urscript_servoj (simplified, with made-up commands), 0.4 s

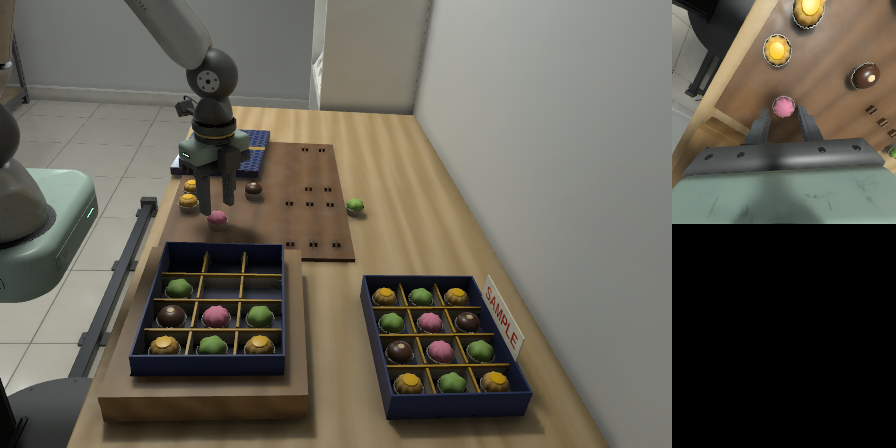R joints -24 11 -23 132 7 38 41, 392 18 59, 0 0 -100, 70 71 0, 40. Torso joints 447. Base. Camera 491 -796 528, 12 84 -52, 99 -8 8
servoj([-0.4210, 0.1925, -0.3984, 2.3091, 0.1215, 0.6611, 0.7122])
rq_move(162)
set_torso([0.447])
set_base([0.000, 0.000, 0.0000])

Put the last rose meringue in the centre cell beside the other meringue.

servoj([-0.4046, 0.2359, -0.3842, 2.3248, 0.1548, 0.6063, 0.6818])
rq_move(151)
